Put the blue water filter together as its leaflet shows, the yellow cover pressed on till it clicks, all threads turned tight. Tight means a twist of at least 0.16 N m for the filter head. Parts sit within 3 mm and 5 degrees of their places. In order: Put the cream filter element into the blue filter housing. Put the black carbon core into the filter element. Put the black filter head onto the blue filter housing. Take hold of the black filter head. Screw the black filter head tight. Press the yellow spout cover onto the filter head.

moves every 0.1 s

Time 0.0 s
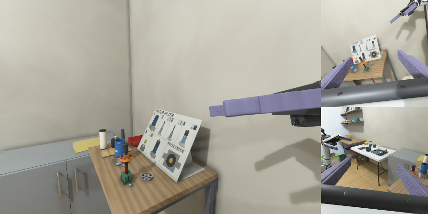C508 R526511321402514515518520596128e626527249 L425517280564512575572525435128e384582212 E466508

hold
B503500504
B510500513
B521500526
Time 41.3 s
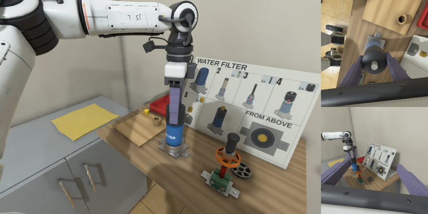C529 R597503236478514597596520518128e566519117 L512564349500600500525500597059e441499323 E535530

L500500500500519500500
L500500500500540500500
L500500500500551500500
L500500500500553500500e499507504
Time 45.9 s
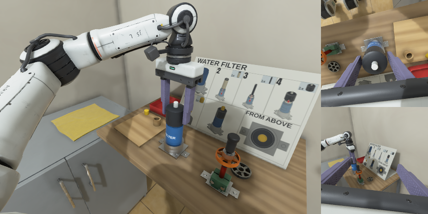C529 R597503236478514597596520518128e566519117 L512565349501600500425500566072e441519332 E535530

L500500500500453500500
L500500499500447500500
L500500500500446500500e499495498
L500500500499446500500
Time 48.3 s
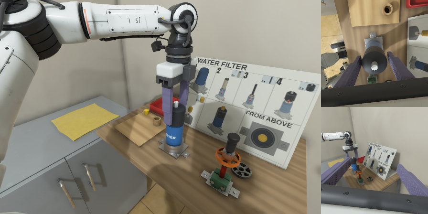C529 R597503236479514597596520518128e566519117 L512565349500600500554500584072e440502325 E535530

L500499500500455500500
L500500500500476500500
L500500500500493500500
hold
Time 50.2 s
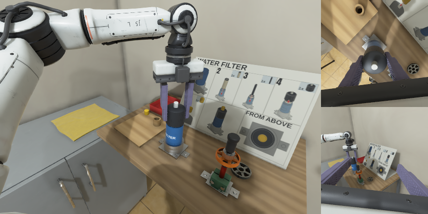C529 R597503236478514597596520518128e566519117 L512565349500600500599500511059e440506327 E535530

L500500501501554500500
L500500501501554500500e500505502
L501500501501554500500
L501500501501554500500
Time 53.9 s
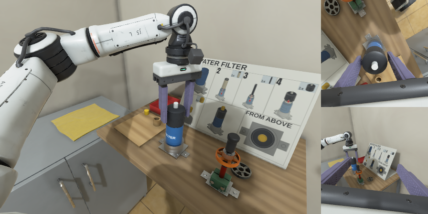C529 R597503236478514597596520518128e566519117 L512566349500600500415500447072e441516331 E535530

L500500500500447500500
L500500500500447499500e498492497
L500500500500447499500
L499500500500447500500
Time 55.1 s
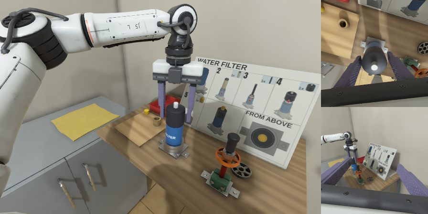C529 R597503236478514597596520518128e566519117 L512566349500600500598500481072e440508328 E535530

L500499500499447500500
L500500500500447500500
L500500500500447500500
L500500500500447500500e501490495
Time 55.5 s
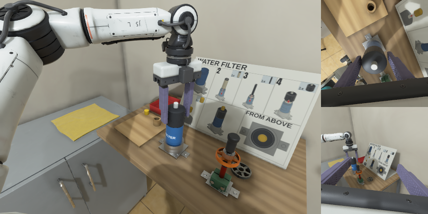C529 R597503236478514597596520518128e566519117 L512566349500600500582500557072e440505326 E535530

L500500500500447500500
L500500500500449500500
L500500500500465500500
hold
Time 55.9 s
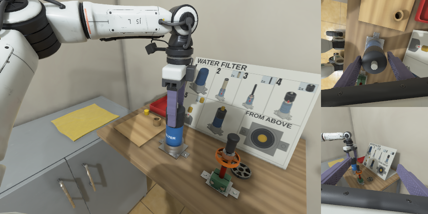C529 R597503236478514597596520518128e566519117 L512566349500600501535499594072e441501325 E535530

L499500500499498500500
hold
L500500500500500500482
hold
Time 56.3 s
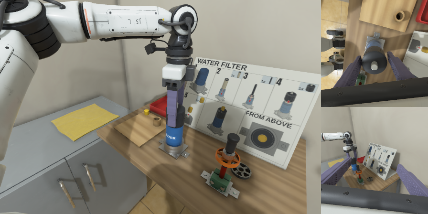C529 R597503236478514597596520518128e566519117 L512566349500600500534500594072e441501325 E535530

hold
hold
hold
hold
L500500500500502500500
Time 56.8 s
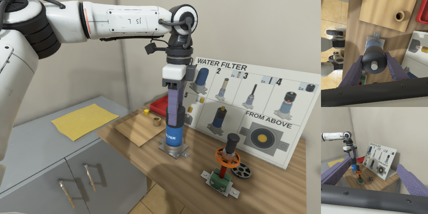C529 R597503236478514597596520518128e566519117 L512566349500600500534500594059e441501325 E535530

L500500500500518500500
L500501500500538500500
L500501500500550500500e499506503
L500501500500552500500
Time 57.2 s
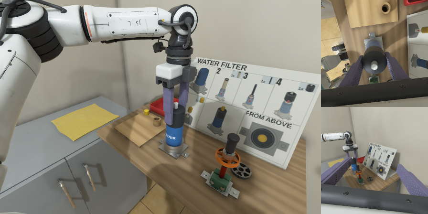C529 R597503236478514597596520518128e566519117 L512566349500600500574500567058e440503326 E535530

L500501500500552500500
L500501500500553500500
L500501500500553500500
L500501500501553500500
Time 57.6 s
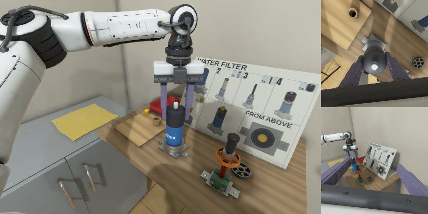C529 R597503236478514597596520518128e566519117 L512566349500600500600500495058e440507328 E535530

L500501501501553500500e500505502
L501501500500552500500
L501501500500552500500
L501501500500553500500
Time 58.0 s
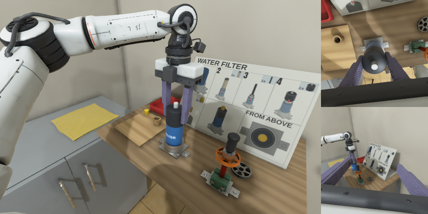C529 R597503236479514597596520518128e566519117 L512566349500600500566500425058e440510329 E535530

L501501500500553500500
L501501500500552500500e500504502
L501501500500547500500
L501501500500541500500
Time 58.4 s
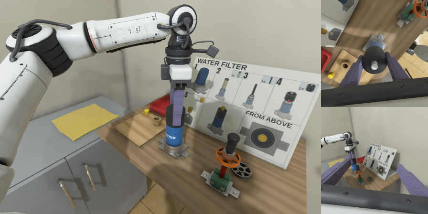C529 R597503236478514597596520518128e566519117 L512566349500600500497500400058e440513330 E535530

L501501500500533500500
L501501500501526500500
L501500500501520500500
L501500500500516500500
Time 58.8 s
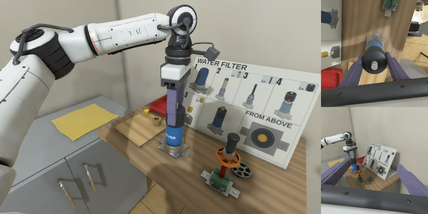C529 R597503236478514597596520518128e566519117 L512566349500600500458500409059e440514331 E535530

L500500500500511500500
L500500500
hold
hold
L500500500500502500517
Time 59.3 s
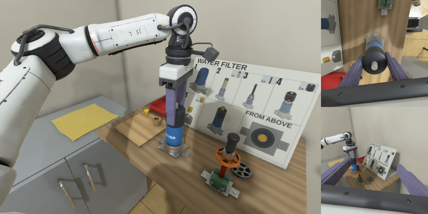C529 R597503236478514597596520518128e566519117 L512566349500600500451500413059e441515331 E535530

hold
hold
hold
L500496500500500500500
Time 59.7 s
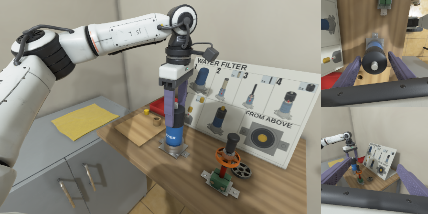C529 R597503236478514597596520518128e566519117 L512566349500600500450500413076e441515331 E535530

L500485500500498499500
L496474502500494498500
L485469507498486496500e486489494
L473473513497478494500
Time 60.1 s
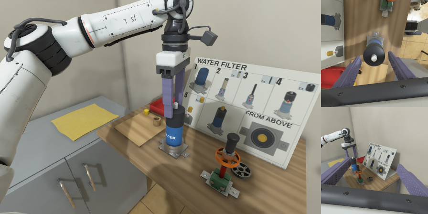C529 R597503236478514597596520518128e565519117 L509557351503600499460500408076e438511329 E535530

L463485519498473492500
L458495525498470491500
L460498529499469490500
L466499533501469490500
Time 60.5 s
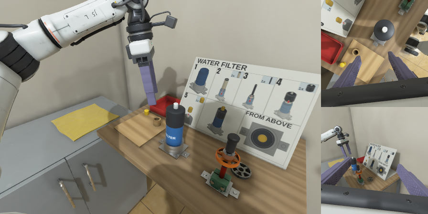C529 R597503236478514597596520518128e566519117 L492553361518598501503500400076e420516327 E535530

L474500539502468491500
L482500544502468491500
L490499548504469492500e495500497
L496502549505469492500
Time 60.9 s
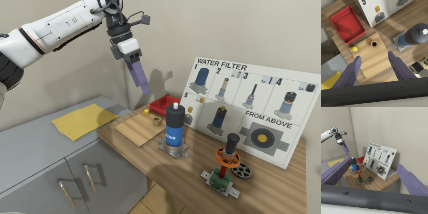C529 R597503236478514597596520518128e566519117 L484552379528595515549499413076e414519325 E535530

L501507550507468493500
L502519547508468494500
L502533538508469494500
L500543528508471495500
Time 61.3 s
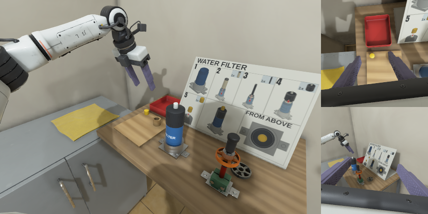C529 R597503236479514597596520518128e565519117 L484560399524590536584500445076e414521326 E535530

L499547517508475496500
L500544509507481497500
L500534504504489499500
L500522501502495500500
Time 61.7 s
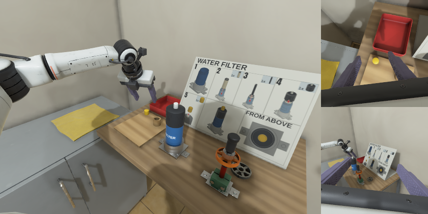C529 R597503236478514597596520518128e566519117 L484578404515585550596500471076e413527327 E535530

hold
L500502499
hold
hold
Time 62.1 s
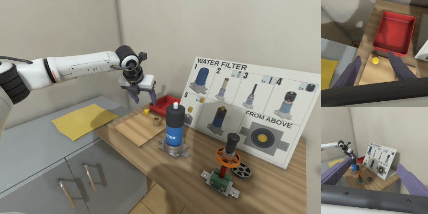C529 R597503236478514597596520518128e566519117 L484581404515585551596500473076e412528327 E535530

L500509501500500500462
L500518501e499503500
L501523501e501502501
L501521501
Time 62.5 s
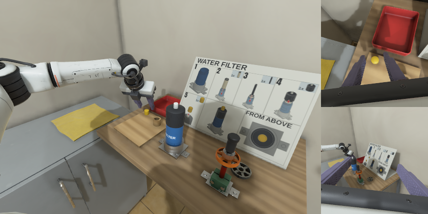C529 R597503236478514597596520518128e566519117 L484588405514585551596500473040e413529327 E535530

L500519500
L499515500
L500508500
hold
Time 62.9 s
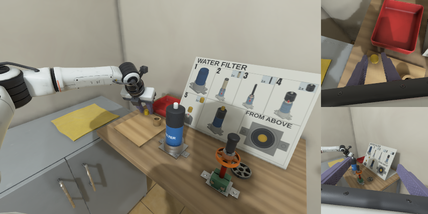C529 R597503236478514597596520518128e566519117 L484593405514585551596500473038e413531327 E535530

hold
L500500500500500500462
hold
hold
hold
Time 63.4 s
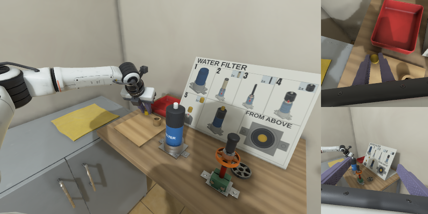C529 R597503236478514597596520518128e566519117 L484593405515585551596500473022e413531327 E535530

hold
hold
L500498499
L502488498
L505476495
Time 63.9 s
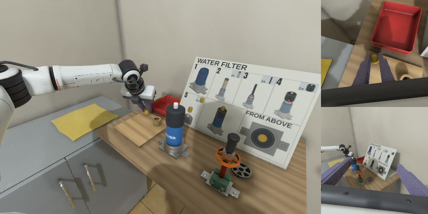C529 R597503236478514597596520518128e566519117 L484590404515585551596500473022e412530327 E535530

L514467487500501500500
L523463478
L529464472499504500500
L532466468499507500500e510482500
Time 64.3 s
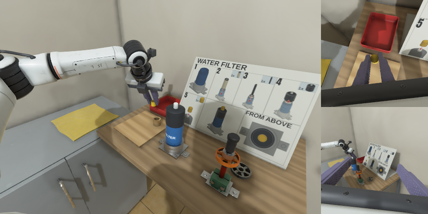C529 R597503236478514597596520518128e566519117 L495574394517585550595500468022e415525327 E535530

L531468465500508500500
L528468463500509500500
L524468461499510500500
L520468459499511500500
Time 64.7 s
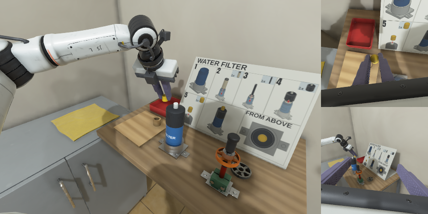C529 R597503236478514597596520518128e566519117 L506560377524585548590500456022e418518327 E535530

L516468456500510500500
L513469455500509500500
L510472455499509500500e501485494
L508478457499507500500e501484493
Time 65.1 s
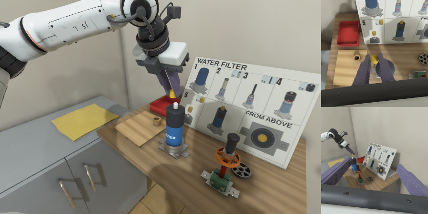C529 R597503236478514597596520518128e566519117 L511547358530584544583500444022e419512325 E535530

L506492468499504500500
L504505481
L502507493
L500503498
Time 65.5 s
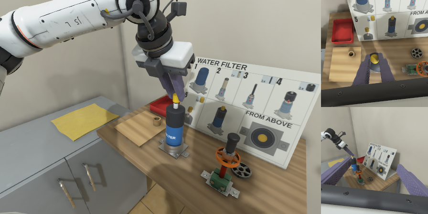C529 R597503236478514597596520518128e566519117 L513548350531585543581500442022e419510324 E535530

L500500500500500500500
hold
hold
hold
L499503500
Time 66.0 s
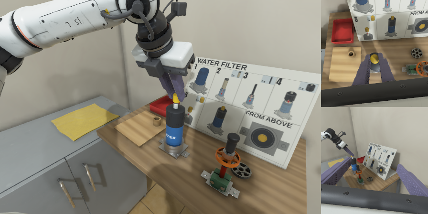C529 R597503236478514597596520518128e566519117 L513548350531585543581500442022e419510324 E535530

L498505500
L499507500
L500507500
L500508500
